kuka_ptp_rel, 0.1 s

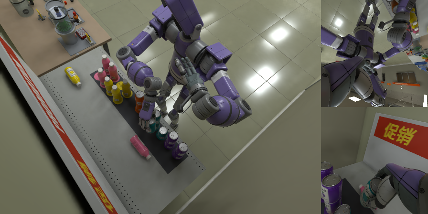R joints 85 0 -70 94 42 -80 69, 443 210 236, 0 28 -96, 93 36 11, 50, tips 15 13 124, 21 78 125, 5 79 125, -13 71 122. L joints 117 66 -67 89 0 97 -19, 287 181 606, -13 -93 35, 59 21 78, 77, tips 15 -1 125, 21 -92 125, 4 -93 126, -12 -93 122. Torso joints 532. Base. Camera 691 473 1214, -32 -28 -90, -76 65 7

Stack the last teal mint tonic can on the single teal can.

R: PTP_REL {A1 2.13, A2 -1.88, A3 -2.92, A4 -1.63, A5 2.52, A6 1.07, A7 0.85}
R: GRIP(35.9)
R: SET_ring({ring_x -0.1, ring_y -2.1, ring_z -0.9})
L: PTP_REL {A1 -0.28, A2 -0.02, A3 -0.13, A4 -0.04, A5 -0.05, A6 0.03, A7 -0.18}
SET_torso({t1 0.9})
